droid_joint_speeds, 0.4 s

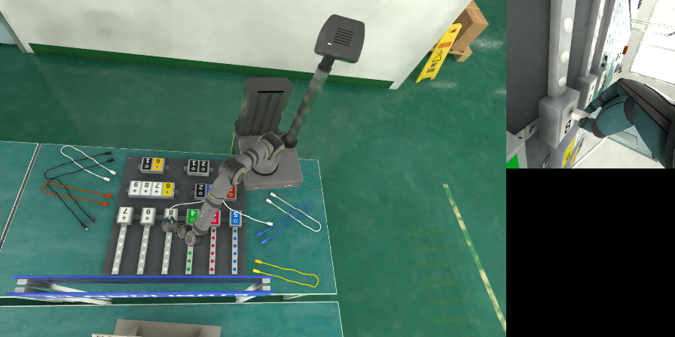R joints 54 66 14 68 -80 75 62, 279 -465 61, -80 -4 -59, 9 -99 -5, 0, tips 12 31 103, 13 50 105, 5 38 53. Torso joints 585. Base. Camera 705 -339 1366, -44 20 -88, 14 98 15

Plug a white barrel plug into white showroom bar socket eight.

[0.06, -0.21, 0.01, 0.44, -0.31, -0.28, 0.13, 1.00, -0.001, 0.003, -0.001, 0.000, 0.000, 0.000, 0.000, 0.000, 0.000, -0.002, 0.000, 0.000, 0.000]
